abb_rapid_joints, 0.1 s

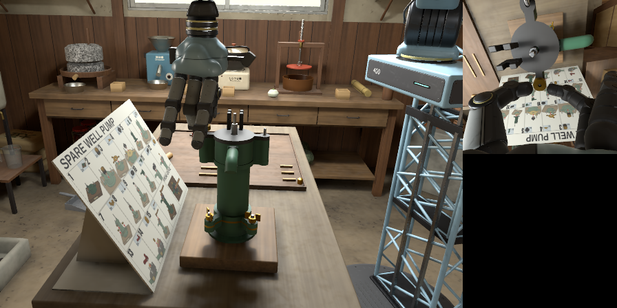R joints -51 51 -48 90 42 59 -73, 751 245 1153, 0 0 -100, 45 89 0, 25, tips 0 -25 158, 30 121 161, 0 23 160, -30 120 161. Torso joints 707. Base. Camera 859 985 1392, -21 -90 -37, -98 21 2
MoveAbsJ [-50.5,50.5,-48.3,90.4,42.1,58.8,-73.4], vmax, fine, tool0;
g_MoveTo 24.7;
Set_thumb [0.0,-24.9,158.4];
Set_index [30.3,120.7,160.7];
Set_middle [0.0,23.1,160.2];
Set_ring [-30.3,119.7,161.4];
Set_torso [706.7];
Set_base [0.0,0.0,0.0];

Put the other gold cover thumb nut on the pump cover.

g_MoveTo 24.1;
Set_thumb [0.0,-25.0,158.5];
Set_index [30.3,123.8,157.8];
Set_middle [0.0,22.1,160.2];
Set_ring [-30.3,124.7,157.4];
